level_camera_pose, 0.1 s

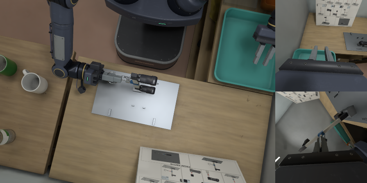R -77 940 167, 98 0 -21, 12 83 55, 3. L 441 867 219, -16 64 -75, -98 1 21, 24. Base. Camera 1104, 0 99 12, 100 0 0
R481735292598500479512583555003 L610717305484564425402501521024 B500500500

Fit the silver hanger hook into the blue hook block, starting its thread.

R481735292598499479513583555000
